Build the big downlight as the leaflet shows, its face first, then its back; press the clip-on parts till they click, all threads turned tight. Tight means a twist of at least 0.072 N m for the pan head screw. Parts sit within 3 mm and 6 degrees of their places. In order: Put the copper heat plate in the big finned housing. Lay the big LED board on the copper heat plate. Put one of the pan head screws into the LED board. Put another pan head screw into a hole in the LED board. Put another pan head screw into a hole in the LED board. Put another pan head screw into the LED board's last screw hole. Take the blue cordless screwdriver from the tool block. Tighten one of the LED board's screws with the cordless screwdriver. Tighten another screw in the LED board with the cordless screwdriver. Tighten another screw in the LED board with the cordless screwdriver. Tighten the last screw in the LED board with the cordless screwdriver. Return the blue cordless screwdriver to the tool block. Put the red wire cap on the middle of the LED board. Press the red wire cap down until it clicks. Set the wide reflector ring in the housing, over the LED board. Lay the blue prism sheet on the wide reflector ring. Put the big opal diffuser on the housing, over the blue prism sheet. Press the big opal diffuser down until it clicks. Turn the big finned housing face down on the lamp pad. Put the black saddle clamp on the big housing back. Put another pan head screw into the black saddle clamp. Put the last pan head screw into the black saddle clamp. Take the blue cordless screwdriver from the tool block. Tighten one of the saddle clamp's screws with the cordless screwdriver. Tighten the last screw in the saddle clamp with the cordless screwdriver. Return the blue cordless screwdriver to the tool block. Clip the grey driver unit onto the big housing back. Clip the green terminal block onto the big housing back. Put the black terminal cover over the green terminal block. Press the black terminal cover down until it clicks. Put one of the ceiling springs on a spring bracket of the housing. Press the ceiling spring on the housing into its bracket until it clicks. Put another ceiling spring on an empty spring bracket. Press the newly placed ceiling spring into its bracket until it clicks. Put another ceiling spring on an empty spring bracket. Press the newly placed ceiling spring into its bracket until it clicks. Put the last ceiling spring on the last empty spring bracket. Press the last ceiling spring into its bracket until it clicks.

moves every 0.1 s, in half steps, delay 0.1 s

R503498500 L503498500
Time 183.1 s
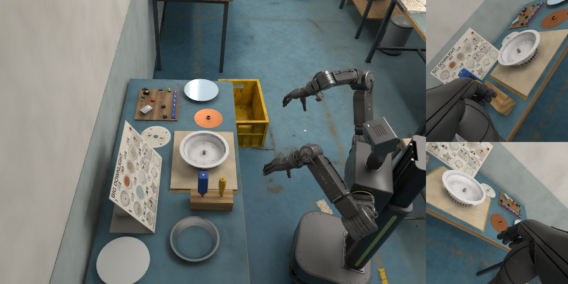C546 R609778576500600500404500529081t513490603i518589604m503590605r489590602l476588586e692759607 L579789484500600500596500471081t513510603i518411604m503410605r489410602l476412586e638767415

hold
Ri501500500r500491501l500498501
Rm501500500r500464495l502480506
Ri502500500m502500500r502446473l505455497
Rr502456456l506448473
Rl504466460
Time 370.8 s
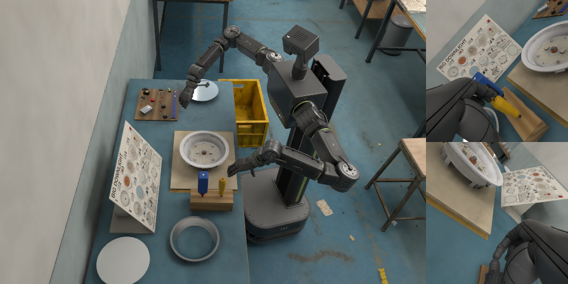C546 R478828622480598498470493405000t515532590i516543592m505536560r492534554l482533549e538762698 L542791484500600500599500484081t513510603i518411604m503410605r489410602l476412586e635764463

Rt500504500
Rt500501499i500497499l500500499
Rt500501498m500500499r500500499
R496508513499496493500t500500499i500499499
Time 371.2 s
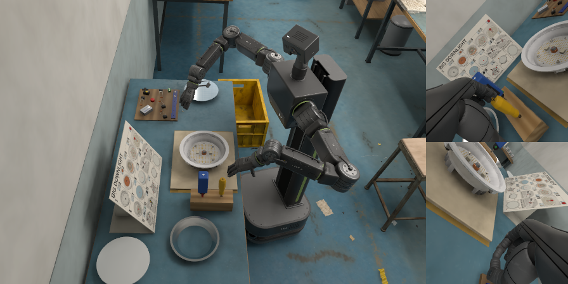C546 R478828621480598498472492404000t514534591i516543592m505536562r492534556l482533550e538762698 L542791484500600500599500484081t513510603i518411604m503410605r489410602l476412586e635764463

R487522527497490483500t500496499i499505499
R477544548496486476500t500492500i499510500m500500501r500500501l500500501
R469560568494484472500t500492500i499511500
R466572576493484470500
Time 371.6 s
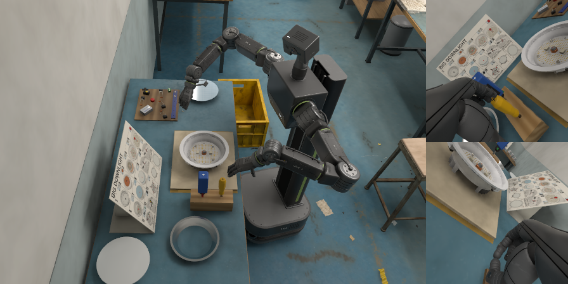C546 R476832626490599496477494403002t514528590i515549592m505536562r492534555l482533550e536765696 L542791484500600500599500485081t513510603i518411604m503410605r489410602l476412586e635764463

R466574576493484470500
R472566559494482472500
R480554540494482472500
R490534521497486477500
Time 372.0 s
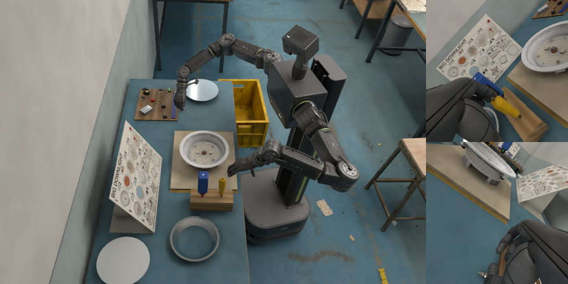C546 R471844638509599492486493401008t514525590i515555592m505536562r492534556l482533550e530774688 L542791485500600500599500485081t513510603i518411604m503410605r489410602l476412586e635764463

R497516508
hold
hold
hold
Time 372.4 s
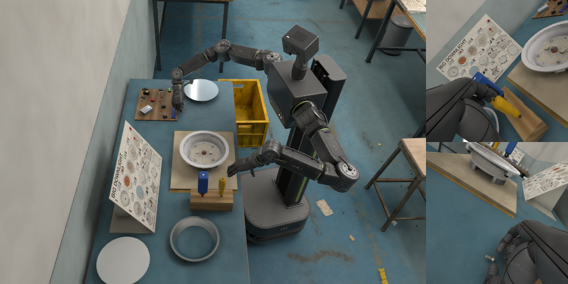C546 R470848639517598491490493401008t514525590i515555592m505536562r492534556l482533550e527776685 L542791484500600500599500485081t513510603i518411604m503410605r489410602l476412586e635764463

hold
R501500499
R500502497500498500500
R501506496
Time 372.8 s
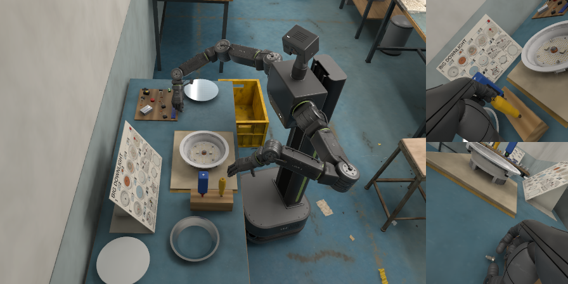C546 R470848639517598492490493401008t514525590i515555592m505536562r492534556l482533550e527776684 L542791484500600500599500485081t513510603i518411604m503410605r489410602l476412586e635764463

R501508493500496500500
R501508493500496500500
R501506493499494501500
R500506494
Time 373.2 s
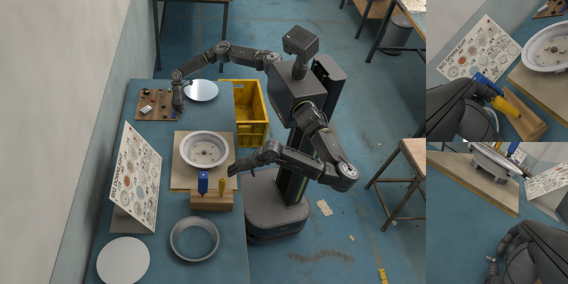C546 R470849638517598492492493401008t514525590i515555592m505536562r492534556l482533550e526777683 L542791484500600500599500485081t513510603i518411604m503410605r489410602l476412586e635764463

R501506496
R501504499501498501500
R503504500
hold
